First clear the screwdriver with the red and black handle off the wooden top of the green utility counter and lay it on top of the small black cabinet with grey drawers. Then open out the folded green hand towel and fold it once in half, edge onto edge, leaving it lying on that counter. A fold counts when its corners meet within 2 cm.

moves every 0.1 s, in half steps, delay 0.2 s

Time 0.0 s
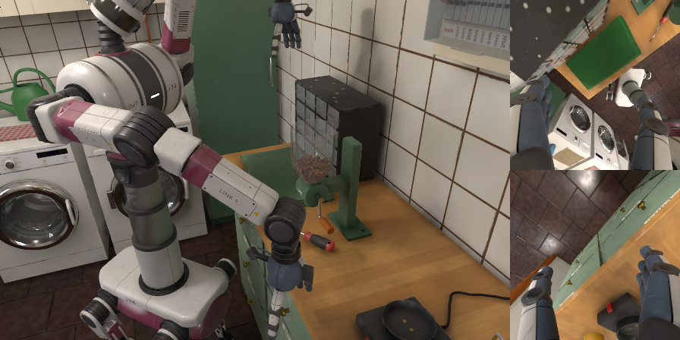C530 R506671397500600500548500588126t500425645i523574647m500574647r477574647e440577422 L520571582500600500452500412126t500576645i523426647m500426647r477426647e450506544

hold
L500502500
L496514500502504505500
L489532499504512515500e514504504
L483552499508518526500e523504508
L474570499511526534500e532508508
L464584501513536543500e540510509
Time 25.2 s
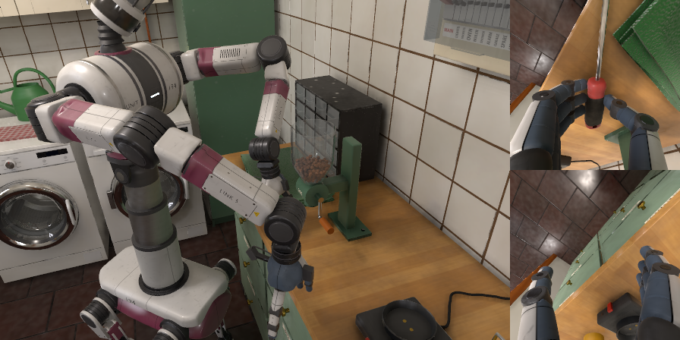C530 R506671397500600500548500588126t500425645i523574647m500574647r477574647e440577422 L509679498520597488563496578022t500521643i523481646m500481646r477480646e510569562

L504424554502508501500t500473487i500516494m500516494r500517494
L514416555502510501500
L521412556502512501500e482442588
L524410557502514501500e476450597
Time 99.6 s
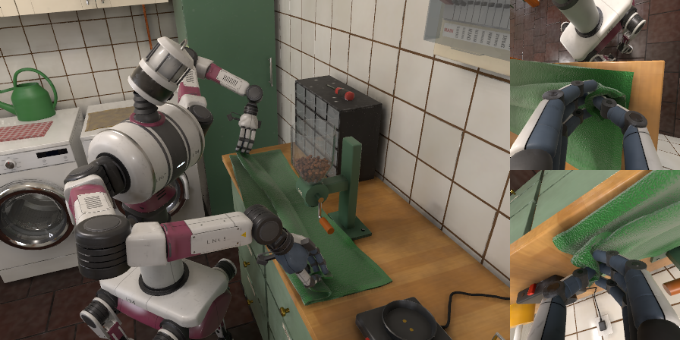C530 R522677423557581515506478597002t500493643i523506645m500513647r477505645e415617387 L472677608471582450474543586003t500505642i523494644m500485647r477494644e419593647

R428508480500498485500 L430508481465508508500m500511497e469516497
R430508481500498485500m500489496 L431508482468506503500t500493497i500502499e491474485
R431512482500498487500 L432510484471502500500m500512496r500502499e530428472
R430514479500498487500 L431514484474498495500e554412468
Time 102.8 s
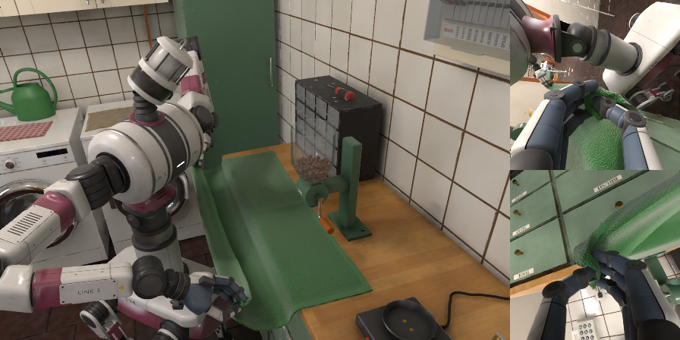C530 R481683412575564518496477597002t500493643i523506645m500513647r477505645e363628380 L431683598476547415482584552002t500505642i523496644m500485648r477496645e432577640

R595474524499502517500 L594474525529508518500e563460463
R588478523499502517500 L590478524533504515500i500501500e558462460
R587482522498502519500 L588482523533500509500e545464459
R585486521498502519500 L584486523537498501500
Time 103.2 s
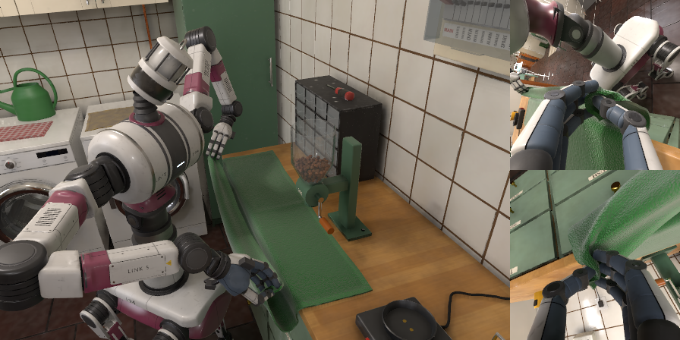C530 R501678417566573517500477597002t500493643i523506645m500513647r477505645e389620379 L450678603463560429477568570002t500505643i523496644m500485648r477496645e446569632

R579492521500502520500e603482530 L580492521537494497500e491480481
R577496520498502519500e597488533 L577496520535492492500e440508516
R572498520498502519500 L574496521534490487500e432520528
R572500520499502517500 L573498523535490485500r500503499e463510514
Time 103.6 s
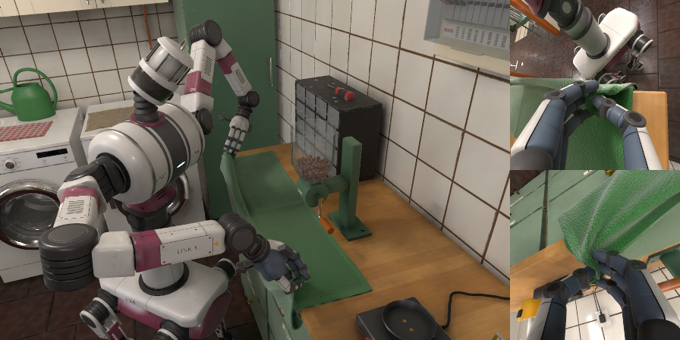C530 R518676421555582516505478598002t500493643i523506645m500513647r477505645e412616385 L467676608465577446475548584002t500505643i523496644m500485648r477495645e445565629

R571504517499502517500 L575502519535492485500e497496497
R569508516498502519500 L574506516533492485500e517490488
R569506518499502517500 L571508517534492483500e528484482
R570506521497502516500 L569508518534494483500e534482478
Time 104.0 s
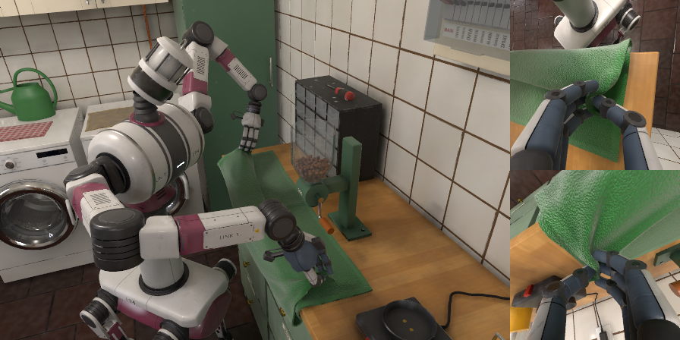C530 R533677425543589515509480598002t500493643i523506645m500513647r477505644e431615396 L483677612477591466474528592002t500505643i523496644m500485648r477496645e442566629

R567508517498502514500 L567508517532498484500e533490485
R563510516499502513500 L563510516527500484500e527500495
R550508512498502510500 L550508512522500486500e518504504
R533504509498502505500 L533504509516500490500e511506505
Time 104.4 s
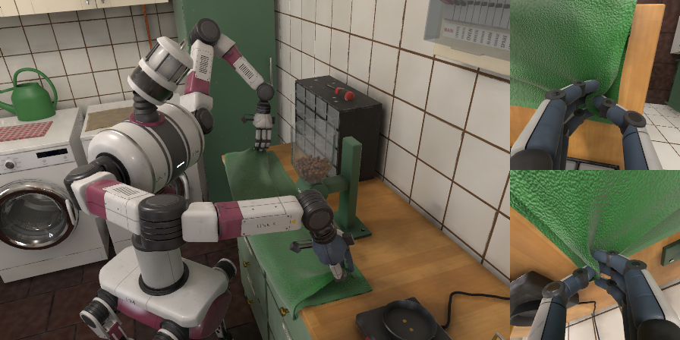C530 R546679429533593514512481598002t500493643i523506645m500513647r477505644e448619412 L498679616488598487474510596002t500505643i523496644m500485648r477496645e449564627

R518502504 L518502504510500493500e505504504
hold
hold
hold
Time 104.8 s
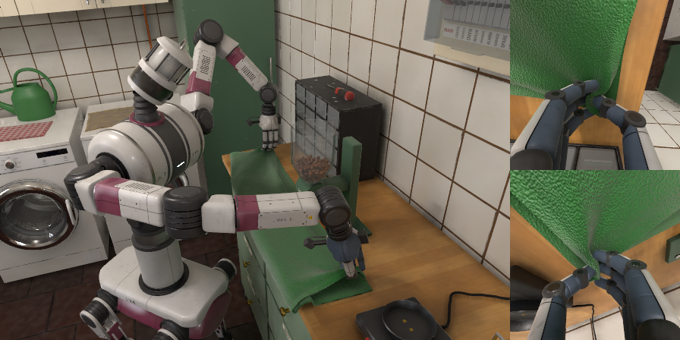C530 R551680430530594513513482598002t500493643i523506645m500513647r477505644e454621420 L503680617493600495474503597002t500505643i523496644m500485648r477496645e451565628

L499500502
hold
hold
R501500498499500502500
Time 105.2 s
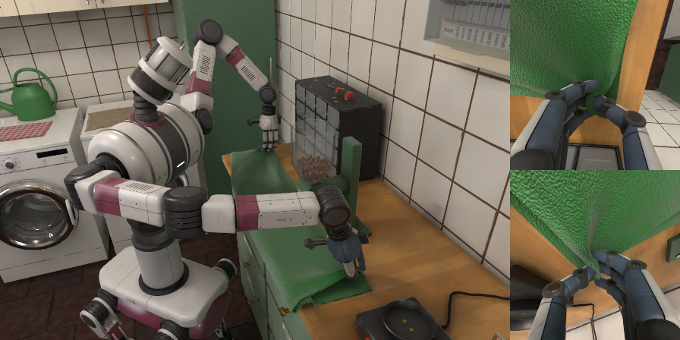C530 R551680430530594513513483598002t500493643i523506645m500513647r477505644e454621419 L503680617494600495474504597002t500505643i523496644m500485648r477496645e451565628

hold
hold
hold
hold
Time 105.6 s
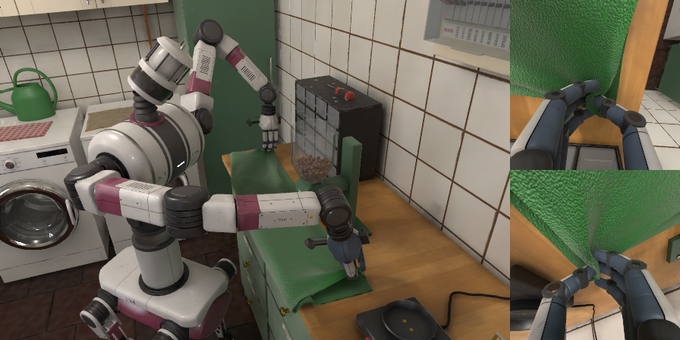C530 R551680430530595513513483598002t500493643i523506645m500513647r477505644e454621420 L503680617494600495474504597002t500505643i523496644m500485648r477496645e451565628

R496506500499500502500 L499508497502498492500e489504506
R492512498499498506500 L501516494500496485500e479508512
R488514497497498507500 L502518492501498487500e490510513
R491514496497498507500 L502516496504500495500e502510510
R494510493498500505500t500504498i500499500m500492498r500501501 L501510503t500496498i500498501m500510497r500499500e500510509
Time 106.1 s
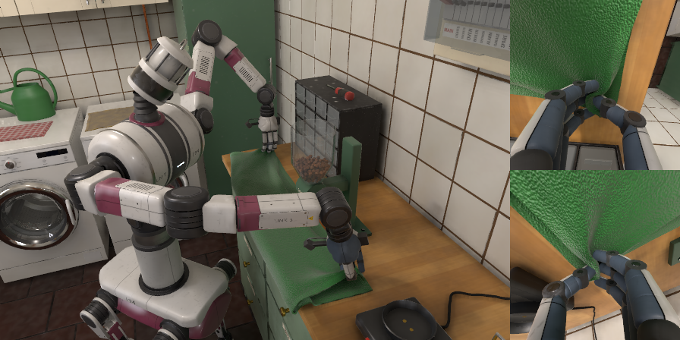C530 R550681430527595512513484598002t500493643i523506645m500513647r477505644e455621421 L503682616500600495473505596002t500505643i523496644m500485648r477496645e449566630

R498504490497500503500t500497501i500504501m500497499r500506502 L498502508t500503500i500494501m500506497r500495501e492510512
R498498490t500488502i500511501m500504499r500513502 L498498510t500513502i500487502m500497499r500487502e487510514
R497498492497500501500t500492502i500507501m500501499r500509502 L496500509t500509502i500492502m500502499r500492502e487512514
R499502493497500501500t500485501i500512500m500509499r500512501 L497502507t500517502i500485502m500493499r500486501e490512513
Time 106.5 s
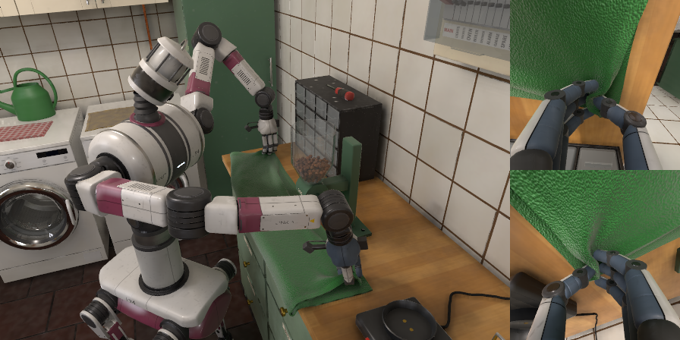C530 R549683428524596510513486598003t500492643i523508646m500513647r477506645e455622421 L503683617501600497473503596003t500506643i523495645m500485648r477494645e448568631

R501500494497500501500t500494500i500504500m500503500r500504500 L499500506t500507501i500495501m500498500r500495501e488512512
R499498493497500501500t500491500i500508500m500508500r500508500 L498498508502500501500t500510500i500491500m500491500r500491500e488512512
R499498493497500501500t500496500i500503500m500503500r500503500 L497498507t500503500i500498500m500497500r500497500e488512512
R501500494t500492500i500507500m500508500r500508500 L498500505t500508500i500492500m500492500r500492500e492508507
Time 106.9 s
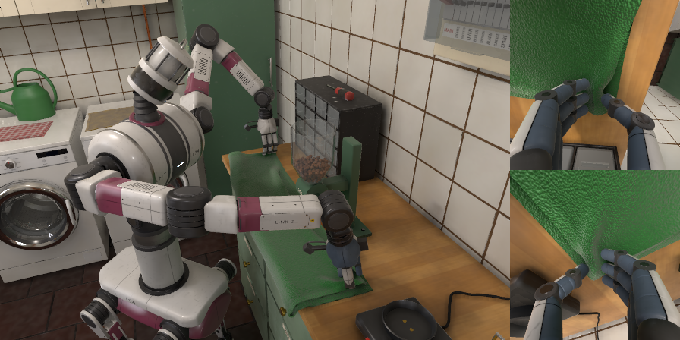C530 R548683427524597508513488598021t500480645i523519646m500519646r477519647e455622422 L502683619501600497473503596021t500521645i523481647m500482647r477481647e445571635

R499500493496500498500t500496500i500504500m500504500r500504500 L499500506t500503500i500497500m500497500r500497500
R499500493t500493500i500507500m500508500r500508500 L499500506t500508500i500492500m500492500r500492500
R499498493497500501500t500496500i500504500m500504500r500504500 L498498505t500503500i500498500m500497500r500498500
R501498494497500501500t500493500i500507500m500507500r500507500 L497500507t500508500i500492500m500492500r500492500
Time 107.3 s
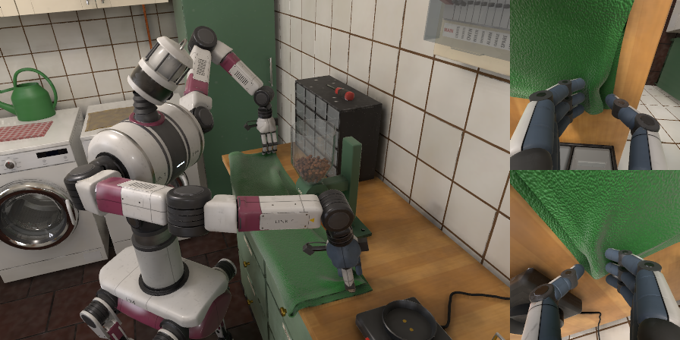C530 R548683425524597506513490599034t500473645i523525647m500525646r477525647e455621421 L502683620501600497473503596033t500526645i523475647m500476647r477475647e443572636

R500498496497500501500t500496500i500503500m500503500r500503500 L498500508t500503500i500497500m500497500r500497500
R499498493497500501500t500493500i500507500m500507500r500507500 L499500506t500508500i500492500m500492500r500492500
R499498493497500501500 L498498505502500501500
hold
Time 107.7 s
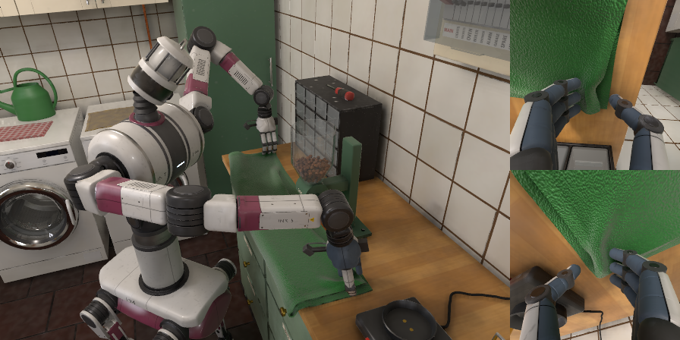C530 R548682424523597505513492599046t500468645i523531647m500531646r477531647e455621422 L502683622501600497473503596045t500532645i523469647m500469647r477469647e443573636

L499500502
hold
Rt500499500
hold
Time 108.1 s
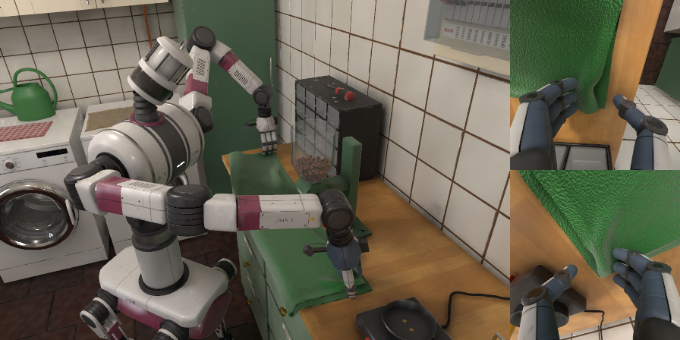C530 R548682423523597504513493599055t500463645i523536647m500536646r477536647e455621422 L501683622500600498473502596055t500537645i523464647m500464647r477464647e443572636

hold
hold
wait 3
R501502507504498500500t500502500i500499500m500499500r500499500 L502502495498500499500t500497499i500502499m500501499r500502499
R500504513510496498500t500506500i500497500m500497500r500497500 L504504491495500498500t500493498i500504499m500503499r500504499
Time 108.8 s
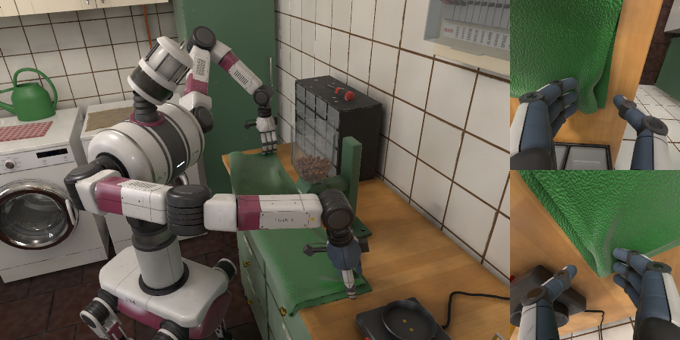C530 R548682423523597504513493599055t500463645i523536647m500536646r477536647e455621422 L501683622500600498473502596056t500537645i523464647m500464647r477464647e443572636

R501506516512496499500t500505500i500495500m500495500r500495500 L503504488493500497500t500499500i500501500m500501500r500501500
R500508513511496501500t500505500i500495500m500495500r500495500 L502506490492500498500t500495499i500503500m500503500r500503500
R501512512508494502500t500504500i500495500m500495500r500495500 L502510490492500498500t500498500i500503500r500503500
R499514511507494503500t500502500i500499500m500499500r500499500 L504514491490500498500t500496500i500505500m500505500r500505500
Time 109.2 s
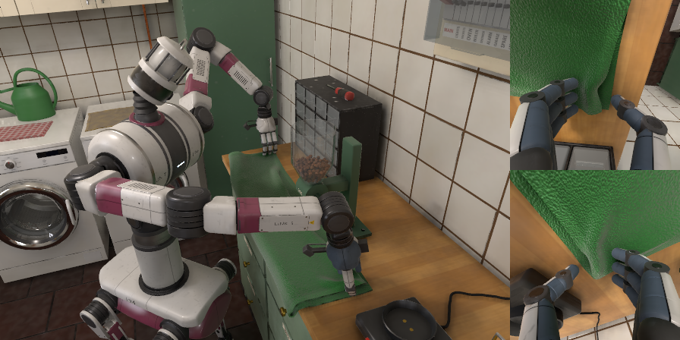C530 R548683426523597511510486598047t500467645i523532647m500532646r477532647e455622422 L502684620502600494473507596050t500534645i523467646m500466646r477467647e442574637

R499516506t500507498i500497499m500497499r500497499 L502514495493500497500i500504500m500505500r500504500
R499516502504500500500t500502500i500499500m500499500 L500514500495500498500i500501500m500501500r500501500
R500510500503500499500t500507498i500496499m500496499r500496499 Lt500492499i500504500m500503500r500504500
Rt500511497i500493499m500494499r500494499 L501506498t500487497i500507499m500506499r500507499
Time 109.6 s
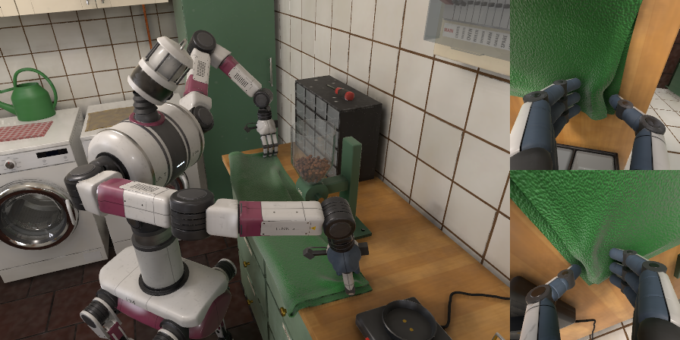C530 R548686427522596516508482598039t500472644i523529646m500529646r477529646e456625423 L502686619504599488474512596042t500530644i523471646m500470646r477471646e441577640

R503506503t500512497i500492499m500493499r500493499 L502506496t500487497m500507499
R502504505502500501500t500510498i500493499m500494499r500493499 L502504495t500489498i500507499m500508499r500507499
R501502507504500500500t500508498i500493499m500494499r500494499 L501502494498500499500t500492499i500507499m500507499r500507499
R501500507t500506499i500493499m500495500r500495500 L501502494t500493499i500507499m500507499r500507499
